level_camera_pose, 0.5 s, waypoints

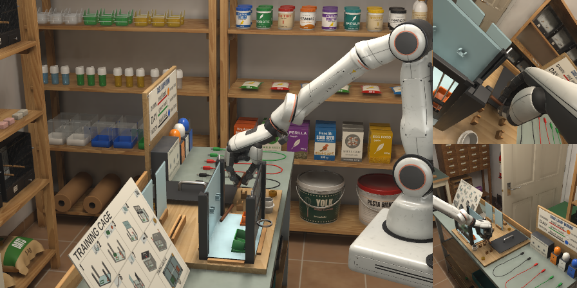R 74 774 1912, -8 99 14, -98 -11 18, 3, tips 21 54 175, 32 79 177, 8 78 177, -14 58 83, -30 58 75. Base. Camera 889, 0 32 95, 100 1 0
R519694728492599514402489518003t500500500i500500500m500500500r500500500l500500500 B500500500

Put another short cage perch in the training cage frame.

R519676723493599514402490519000t504536483i498483493m499482491r500503497l500502498
